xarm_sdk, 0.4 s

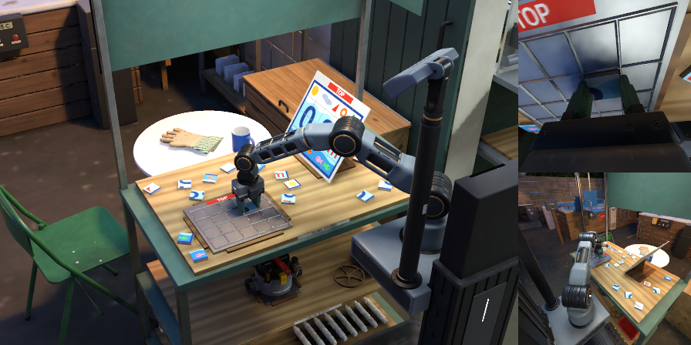R 465 415 49, 0 0 -100, 0 -100 0, 45. Base. Camera -1133 1214 1419, 73 -38 -57, -47 -88 -1
arm.set_servo_cartesian([465.2, 414.6, 49.2, 179.8, 0.2, 0.0])
arm.set_gripper_position(407)
base.move(0.0, 0.0, 0.0)

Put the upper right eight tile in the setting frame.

arm.set_servo_cartesian([465.2, 414.7, 49.1, 179.8, 0.2, 0.0])
arm.set_gripper_position(561)
base.move(0.3, 0.0, 0.0)
